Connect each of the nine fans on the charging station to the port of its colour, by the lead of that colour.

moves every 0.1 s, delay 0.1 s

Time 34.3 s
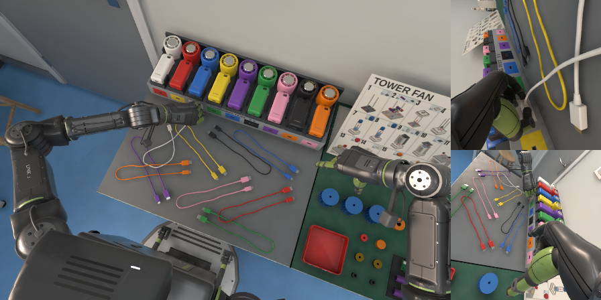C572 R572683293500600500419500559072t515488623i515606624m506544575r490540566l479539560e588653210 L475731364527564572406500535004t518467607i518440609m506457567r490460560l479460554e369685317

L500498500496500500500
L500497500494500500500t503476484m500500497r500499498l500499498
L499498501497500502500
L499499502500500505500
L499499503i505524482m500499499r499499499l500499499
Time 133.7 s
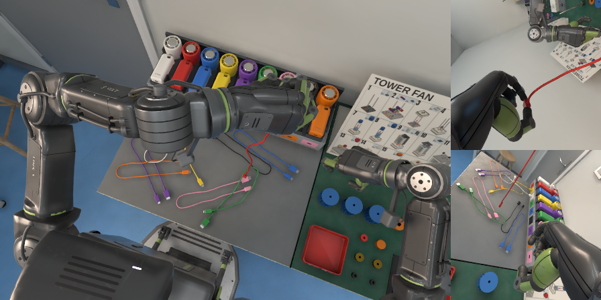C572 R573683293500600500419500559026t516519606i516575608m506544574r490540566l479539560e589664214 L528602311551531580415500553005t518468606i519440608m507455563r490457556l478458551e423618313

hold
hold
hold
hold
hold
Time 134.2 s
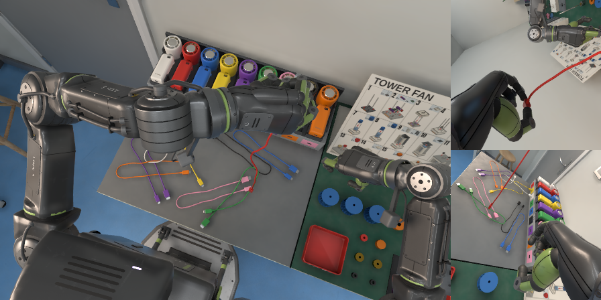C572 R573683293500600500419500559026t516519606i516575608m506544574r490540566l479539560e589664214 L528602311551531580415500553005t518468606i519440608m507455563r490457556l478458551e423618313

hold
hold
hold
hold
hold
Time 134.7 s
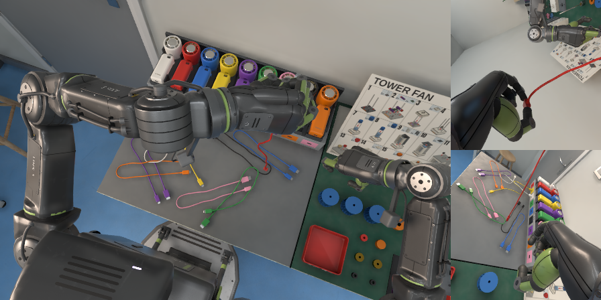C572 R573683293500600500419500559026t516519606i516575608m506544574r490540566l479539560e589664214 L528602311551531580415500553005t518468606i519440608m507455563r490457556l478458551e423618313

hold
hold
hold
hold
hold
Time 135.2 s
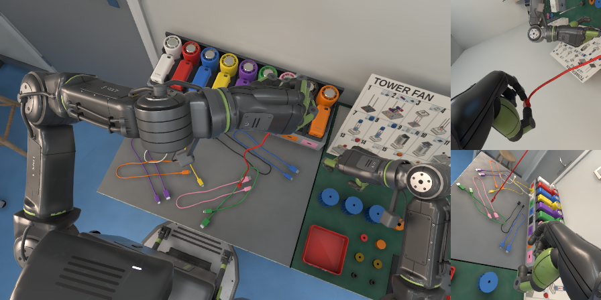C572 R573683293500600500419500559026t516519606i516575608m506544574r490540566l479539560e589664214 L528602311551531580415500553005t518468606i519440608m507455563r490457556l478458551e423618313

hold
hold
hold
hold
hold
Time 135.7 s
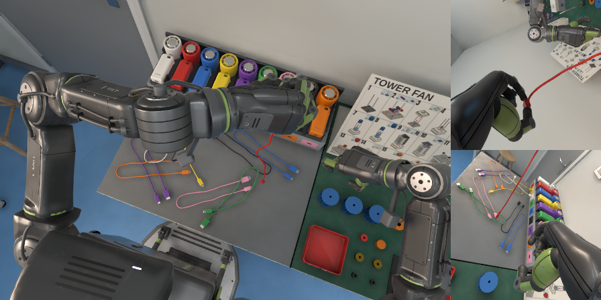C572 R573683293500600500419500559026t516519606i516575608m506544574r490540566l479539560e589664214 L528602311551531580415500553005t518468606i519440608m507455563r490457556l478458551e423618313

hold
hold
hold
hold
hold
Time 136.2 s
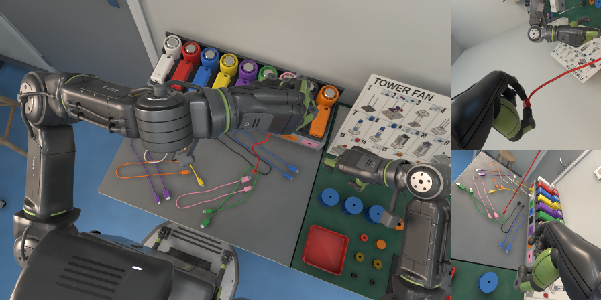C572 R573683293500600500419500559026t516519606i516575608m506544574r490540566l479539560e589664214 L528602311551531580415500553005t518468606i519440608m507455563r490457556l478458551e423618313

hold
hold
hold
hold
hold
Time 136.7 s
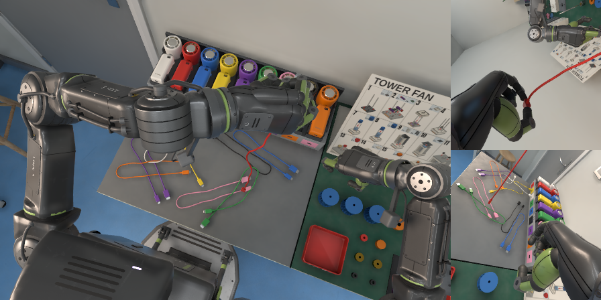C572 R573683293500600500419500559026t516519606i516575608m506544574r490540566l479539560e589664214 L528602311551531580415500553005t518468606i519440608m507455563r490457556l478458551e423618313

hold
hold
hold
hold
hold
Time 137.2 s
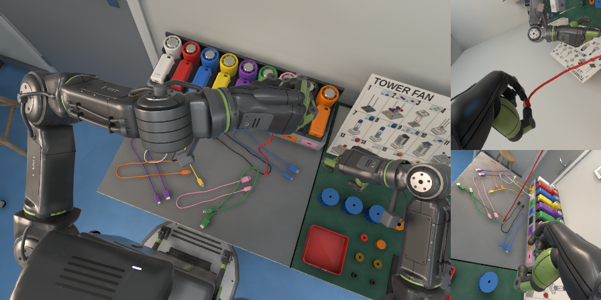C572 R573683293500600500419500559026t516519606i516575608m506544574r490540566l479539560e589664214 L528602311551531580415500553005t518468606i519440608m507455563r490457556l478458551e423618313

hold
hold
hold
hold
hold
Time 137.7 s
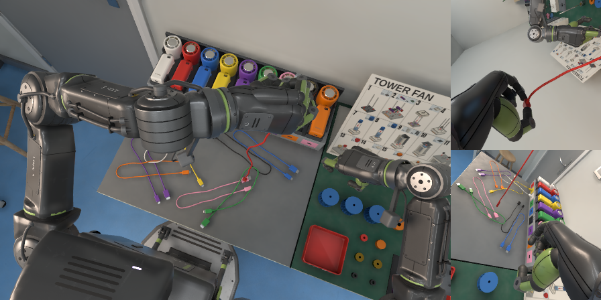C572 R573683293500600500419500559026t516519606i516575608m506544574r490540566l479539560e589664214 L528602311551531580415500553005t518468606i519440608m507455563r490457556l478458551e423618313

hold
hold
hold
hold
hold
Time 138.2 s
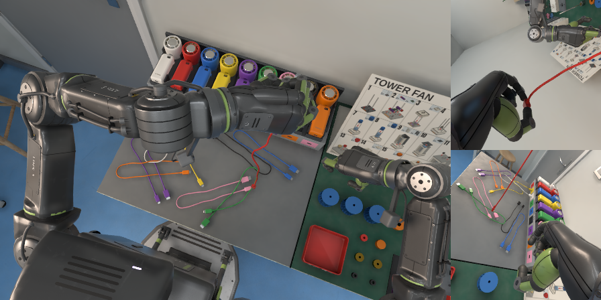C572 R573683293500600500419500559026t516519606i516575608m506544574r490540566l479539560e589664214 L528602311551531580415500553005t518468606i519440608m507455563r490457556l478458551e423618313

hold
hold
hold
hold
hold
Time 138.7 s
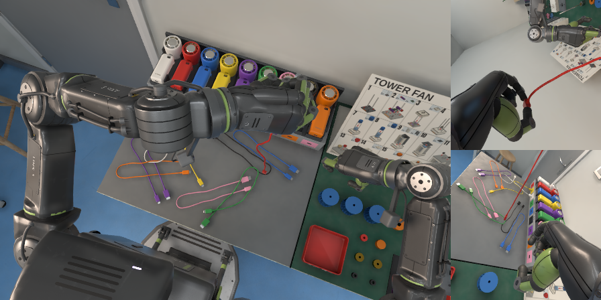C572 R573683293500600500419500559026t516519606i516575608m506544574r490540566l479539560e589664214 L528602311551531580415500553005t518468606i519440608m507455563r490457556l478458551e423618313

hold
hold
hold
hold
hold
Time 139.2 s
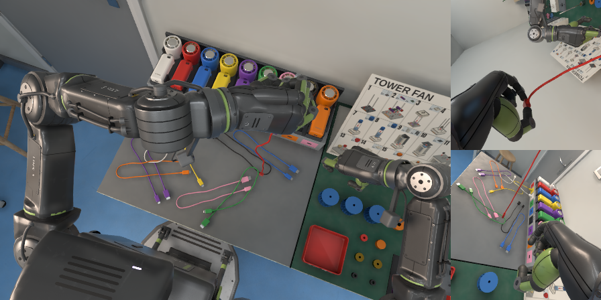C572 R573683293500600500419500559026t516519606i516575608m506544574r490540566l479539560e589664214 L528602311551531580415500553005t518468606i519440608m507455563r490457556l478458551e423618313

hold
hold
hold
hold
hold
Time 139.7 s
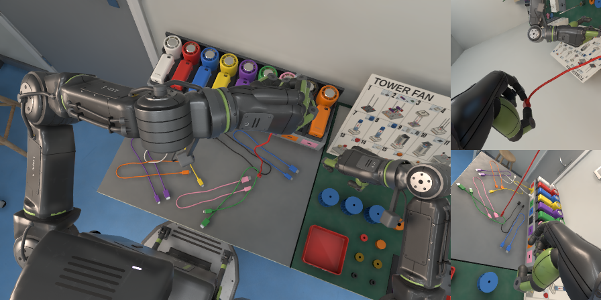C572 R573683293500600500419500559026t516519606i516575608m506544574r490540566l479539560e589664214 L528602311551531580415500553005t518468606i519440608m507455563r490457556l478458551e423618313

hold
hold
hold
hold
hold
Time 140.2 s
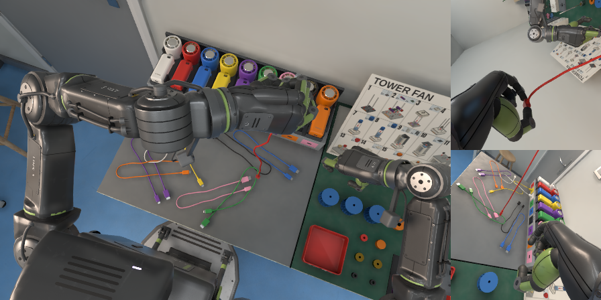C572 R573683293500600500419500559026t516519606i516575608m506544574r490540566l479539560e589664214 L528602311551531580415500553005t518468606i519440608m507455563r490457556l478458551e423618313

hold
hold
hold
hold
hold
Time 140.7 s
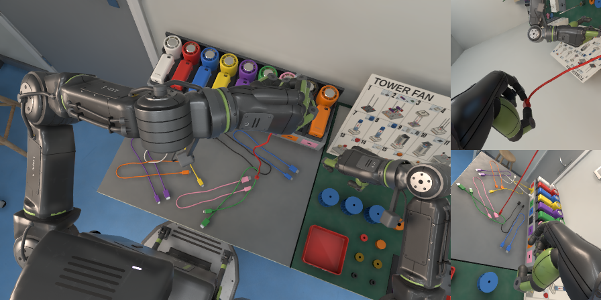C572 R573683293500600500419500559026t516519606i516575608m506544574r490540566l479539560e589664214 L528602311551531580415500553005t518468606i519440608m507455563r490457556l478458551e423618313

Lt501497498i500506496
hold
hold
hold
hold
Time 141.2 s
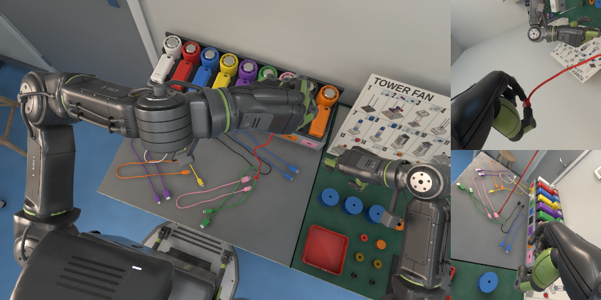C572 R573683293500600500419500559026t516519606i516575608m506544574r490540566l479539560e589664214 L528602311551531580415500553005t519468606i518440607m507455563r490457556l478458551e423618313

hold
hold
hold
hold
L489500504500493500500
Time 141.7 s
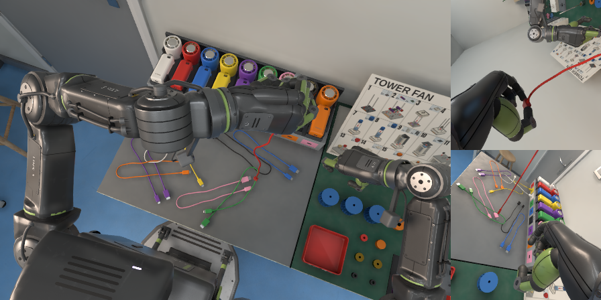C572 R573683293500600500419500559026t516519606i516575608m506544574r490540566l479539560e589664214 L528602311551531580415500553005t519468606i518440607m507455563r490457556l478458551e423618313

L479501510499486500500
L473503513498483500500t499496498i501507497
L471507514497482501500t499495498i502508496
L472512514497482501500t499496498i501507497
L475517514498483501500t499494498i501508496
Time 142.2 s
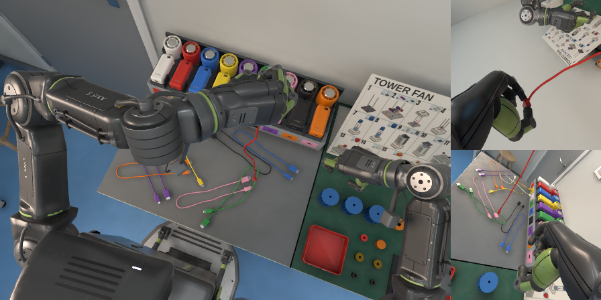C572 R573683293500600500419500559026t516519606i516575608m506544574r490540566l479539560e589664214 L516605317527534590404501528005t519468606i518440607m507455563r490457556l478458551e416614312

L476522514498485501500t500493497i502509495
L475525514497488501500t500492496i502510494
L473527515496491500500t500490495i502511493e482508508
L470529517496493500500t500489494i502513492e476512510
L466531519496495501500e471518512
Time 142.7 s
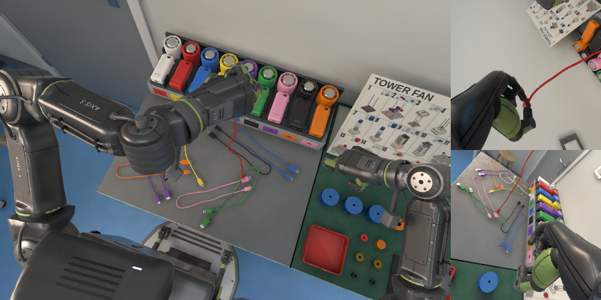C572 R573683293500600500419500559026t516519606i516575608m506544574r490540566l479539560e589664214 L501619326505539592400501506005t518468606i518440607m507455563r490457556l478458551e407618315

L464532520495498501500t500491496i502511494e466523513
L464533520495500500500t500492496i502510494
L464535519495501500500t499496498i501506497
L465536518496502501500
L466536517496503501500
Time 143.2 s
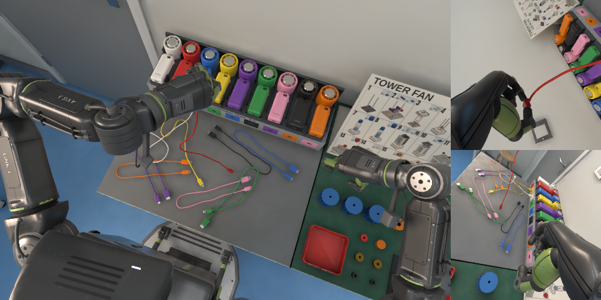C572 R573683293500600500419500559026t516519606i516575608m506544574r490540566l479539560e589664214 L482638337504547588400500504005t518468606i518440608m507455563r490457556l478458551e385634321

L466537517496504500500
L466539516496505500500
L467540516496506501500e455532484
L468540516496506501500e457528479
L470541515496506501500e462526477
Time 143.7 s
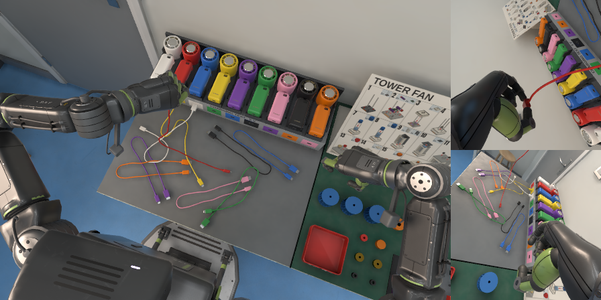C572 R573683293500600500419500559026t516519606i516575608m506544574r490540566l479539560e589664214 L464660346511553584401500513005t518468606i518440608m507455563r490457556l478458551e360653314

L471543514496506501500e465524475
L472543514497506500500
L473544514496506501500
L475545513496506501500
L477546513497506501500
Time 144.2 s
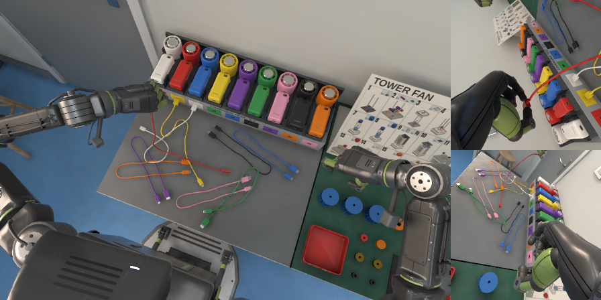C572 R573683293500600500419500559026t516519606i516575608m506544574r490540566l479539560e589664214 L450685354520560578403500525005t518468606i518440608m507455563r490457556l478458551e345663301

L479545512497506501500
L481545512496506501500
L484544511497505501500
L487544510497504501500
L492543509497502501500
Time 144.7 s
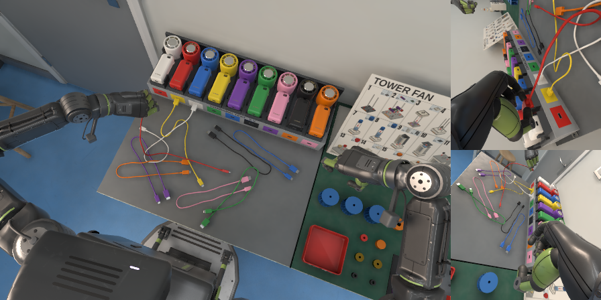C572 R573683293500600500419500559026t516519606i516575608m506544574r490540566l479539560e589664214 L440711360527565571406501534005t518468606i518440608m507455563r490457556l478458551e342668297

L496541508497502501500
L497534506498501501500e507508508
L498525504499501501500e506504507
L499512502e504504504
hold
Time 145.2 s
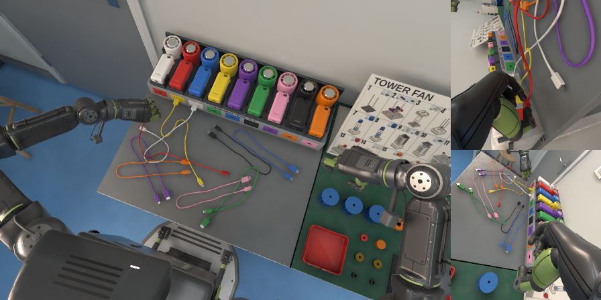C572 R573683293500600500419500559026t516519606i516575608m506544574r490540566l479539560e589664214 L438730364527568568407501537005t518468606i518440608m507455563r490457556l478458551e345673300

hold
hold
hold
hold
hold
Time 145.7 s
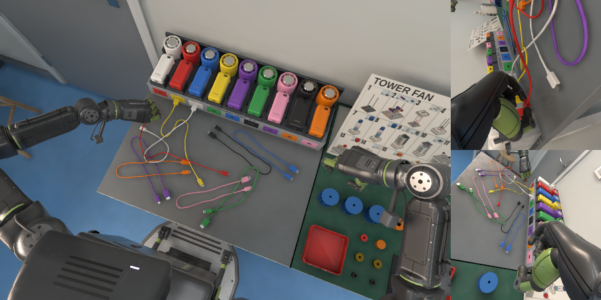C572 R573683293500600500419500559026t516519606i516575608m506544574r490540566l479539560e589664214 L438730364527568568407501537005t518468606i518440608m507455563r490457556l478458551e345673300

hold
hold
hold
hold
L504498509499500499500i501507496
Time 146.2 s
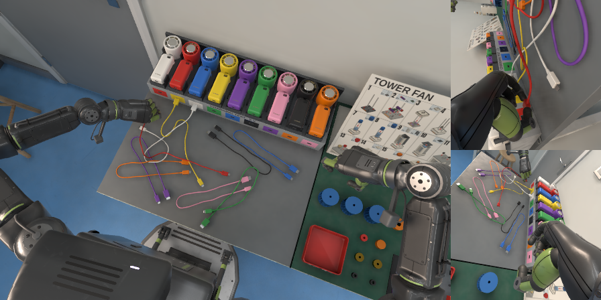C572 R573683293500600500419500559026t516519606i516575608m506544574r490540566l479539560e589664214 L438730364527568568407501537005t518468606i518440608m507455563r490457556l478458551e345673300

L508497519498500499500t500495497i502508495
L509498521
L507498519t499494497
L504498511
hold
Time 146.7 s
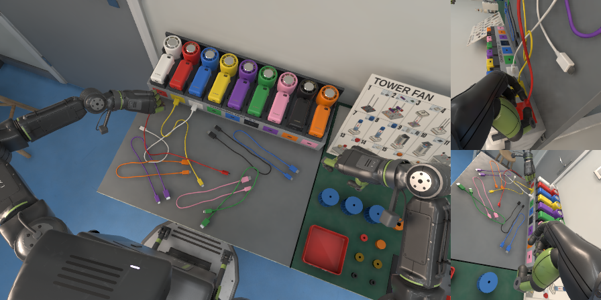C572 R573683293500600500419500559026t516519606i516575608m506544574r490540566l479539560e589664214 L442729374528569566407502537005t518468606i519440607m507455563r490457556l478458551e351676306

hold
hold
L500499500499500500500
L501499502498500500500
hold
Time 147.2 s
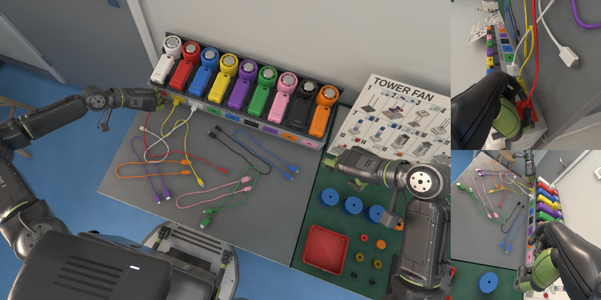C572 R573683293500600500419500559026t516519606i516575608m506544574r490540566l479539560e589664214 L442729374528570566407502537005t517468606i519440608m507455563r490457556l478458551e352676307

L501499500
L500499500
L499499501
L500500501
L501500500499500499500
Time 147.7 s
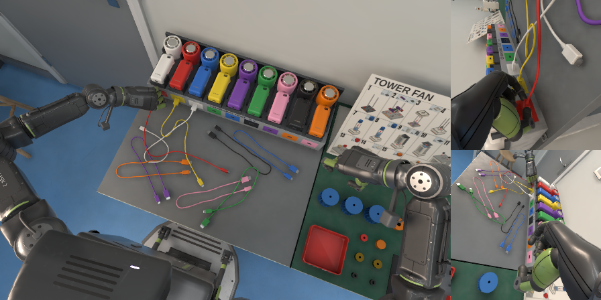C572 R573683293500600500419500559026t516519606i516575608m506544574r490540566l479539560e589664214 L442730375528571565407503537005t517468606i519440608m507455563r490457556l478458551e352676307

L500500500498500495500
L499499500498500493500
L498499501500500499500t501493497i501509495
L499500501502500506500t501494497i501508495
L501499500503500509500i501508496e504486507
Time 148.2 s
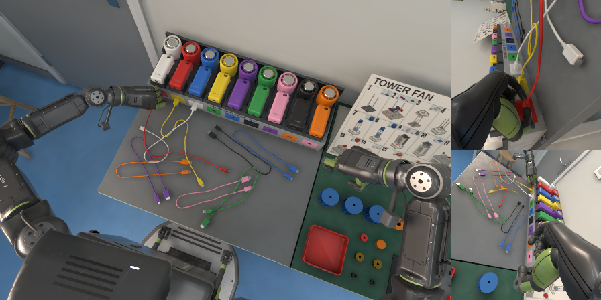C572 R573683293500600500419500559026t516519606i516575608m506544574r490540566l479539560e589664214 L442730375530571564407507537005t517468606i518440607m507455563r490457556l478458551e352677307

L501499500503500509500t501492496i502510495
L501499500501500502500t501491495i502511494
L500499500498500494500t501489494i503513493
L499500501497500492500t501487493i503514491
L499500501498500494500t500489495i501513493
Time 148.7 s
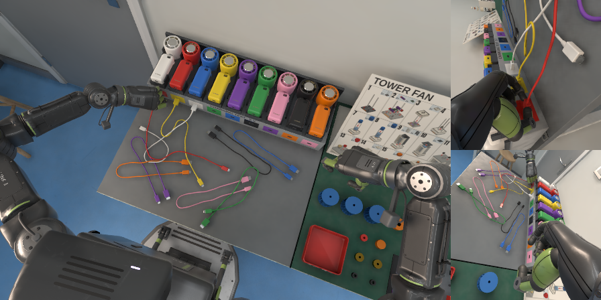C572 R573683293500600500419500559026t516519606i516575608m506544574r490540566l479539560e589664214 L443730375528571565407503537005t518467606i522440607m507455563r490457556l478458551e353676308

L500499500500500499500t500487494i499514492
L500498501501500503500t501485492i501516490
L501499500501500503500
L501499500t502484491
Li500516489
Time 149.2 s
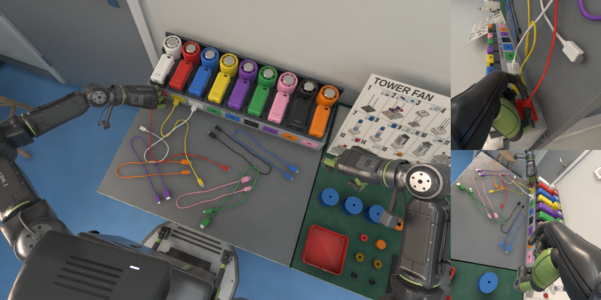C572 R573683293500600500419500559026t516519606i516575608m506544574r490540566l479539560e589664214 L443730375528571565407503537004t518467606i521440608m507455563r490457556l478458551e353676308

hold
hold
hold
hold
hold
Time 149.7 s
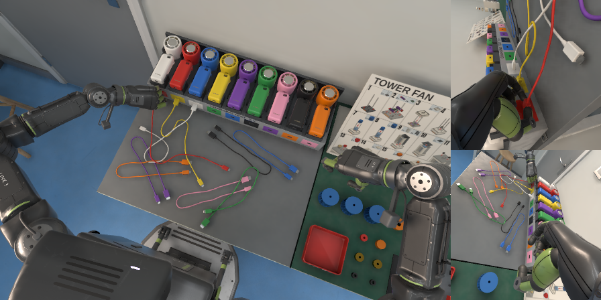C572 R573683293500600500419500559026t516519606i516575608m506544574r490540566l479539560e589664214 L443730375528571565407503537005t519467606i518440607m507455563r490457556l478458551e353676308

hold
L499499500497500495500
L498498500494500492500
L498498501497500497500
L498499501501500505500t501486492i503515491
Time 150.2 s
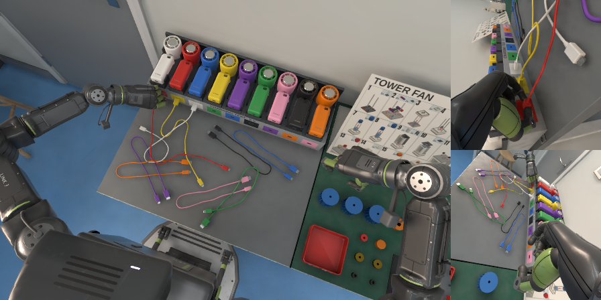C572 R573683293500600500419500559026t516519606i516575608m506544574r490540566l479539560e589664214 L443730375533572561408511537005t519467606i518440608m507455563r490457556l478458551e353678307

L499499501503500509500t501484491i503516490
L500499501504499508500
L500499501501499502500
L500499501498500495500
L499500501497500492500
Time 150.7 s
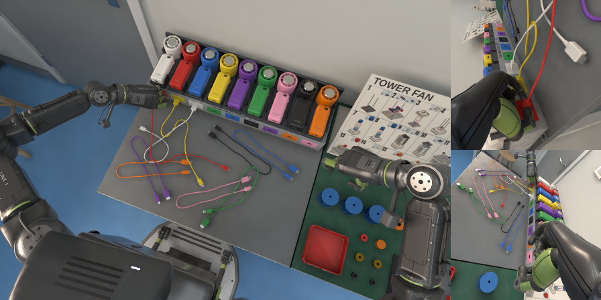C572 R573683293500600500419500559026t516519606i516575608m506544574r490540566l479539560e589664214 L443730375527573563407503537005t519467606i519440608m507455563r490457556l478458551e353676308

L499500501498500493500
L499499501500500499500e501499501
L500499502502500504500e503493504
L500499502503500506500
L500500502502500506500
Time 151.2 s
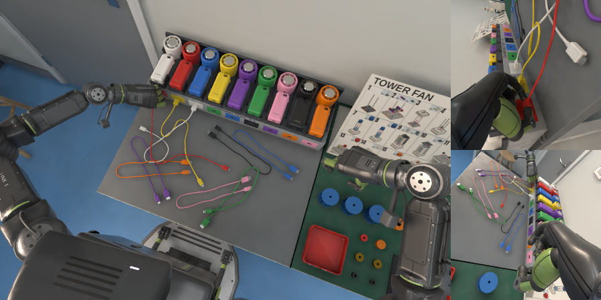C572 R573682293500600500419500559026t516519606i516575608m506544574r490540566l479539560e589664214 L443730376529573562407506537005t519467606i519440608m507455563r490457556l478458551e353675308

L500500503500500501500
L500499504499500496500
hold
hold
hold
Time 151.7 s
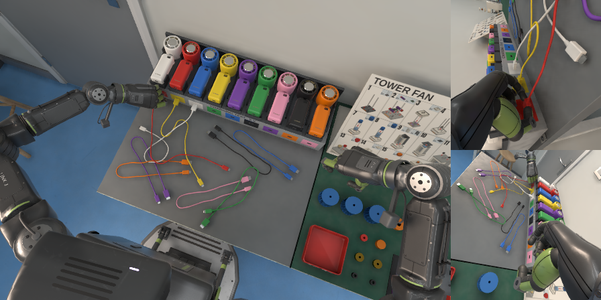C572 R573682293500600500419500559026t516519606i516575608m506544574r490540566l479539560e589664214 L443730376530573562407506537005t519467606i519440608m507455563r490457556l478458551e354676308

L500500501503500506500
L500500499505500510500
L500500499502500503500
L498500500498500494500
L498499501496500489500
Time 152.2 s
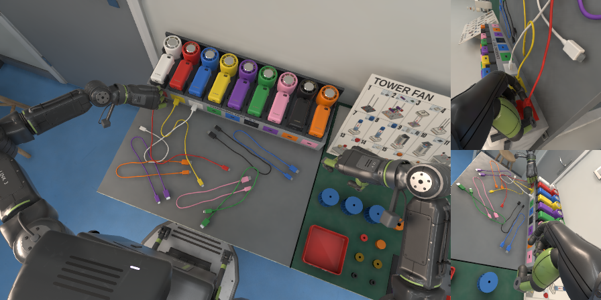C572 R573683293500600500419500559026t516519606i516575608m506544574r490540566l479539560e589664214 L443730376526572564407500538005t519467606i519440608m507455563r490457556l478458551e353675308

L499499501497500490500
L501499501500500498500e501500501
L502499501503500507500e504489506
L502498501504500511500
L501498501504500509500
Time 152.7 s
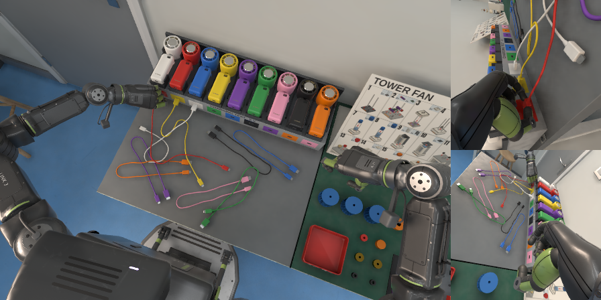C572 R573682293500600500419500559026t516519606i516575608m506544574r490540566l479539560e589664214 L443730376528572564407503538005t519467606i519440608m507455563r490457556l478458551e354674309

L500498502501500502500
L499498503498500494500
L499499503498500494500
hold
L501499503501500502500
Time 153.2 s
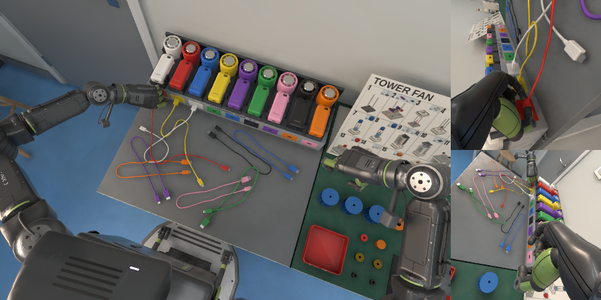C572 R573683293500600500419500559026t516519606i516575608m506544574r490540566l479539560e589664214 L443730376529572563408504538005t519467606i519440607m507455563r490457556l478458551e354675309

L501500504502500504500
L501499505501500501500
L501499505499499497500
hold
hold
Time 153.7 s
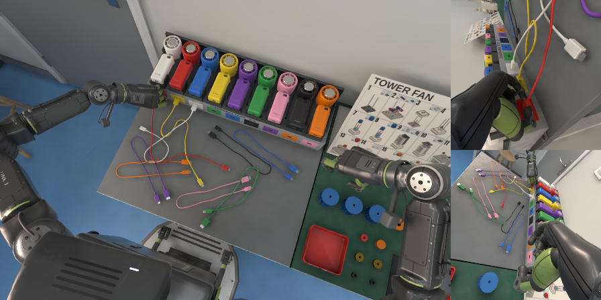C572 R573682293500600500419500559026t516519606i516575608m506544574r490540566l479539560e589664214 L443730376528572563407503538005t519467606i519440607m507455563r490457556l478458551e354675309

L501499505501500499500
hold
hold
hold
hold
